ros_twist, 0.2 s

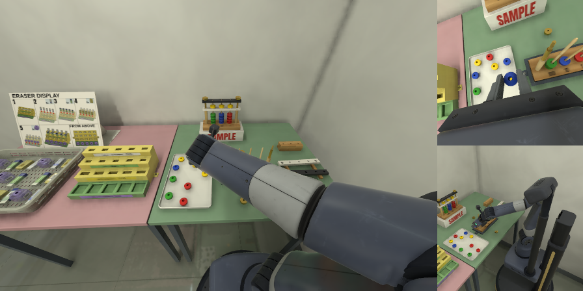R 415 177 138, 65 1 -76, 1 -100 0, 29. Base. Camera 25 151 539, 76 -3 -65, -3 -100 0

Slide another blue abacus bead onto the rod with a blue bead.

twist: {linear: {x: -0.030, y: -0.203, z: 0.128}, angular: {x: 0.00, y: 0.00, z: 0.00}}
gripper: {position: 0.024}
cmd_vel: {linear: {x: 0.000, y: 0.000}, angular: {z: 0.00}}
